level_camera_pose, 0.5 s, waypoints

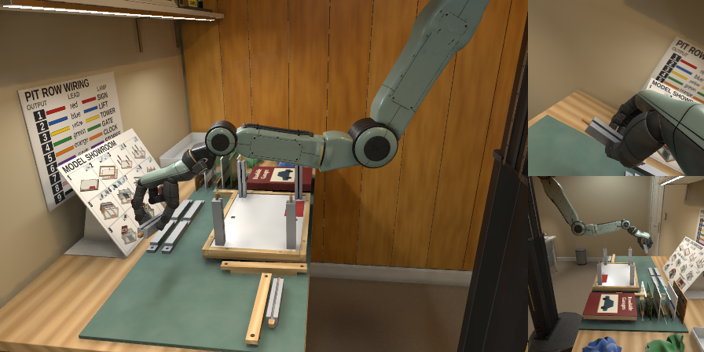R -278 418 815, -24 96 -15, -96 -21 18, 18, tips 19 36 148, 30 74 150, 8 74 149, -13 52 68. Base. Camera 581, -1 36 93, 100 3 0
R430605454476596485404479518018t500500500i500500500m500500500r500500500 B500500500

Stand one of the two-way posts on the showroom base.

R459571470472580448405483525004t502526491i499488496m499489496
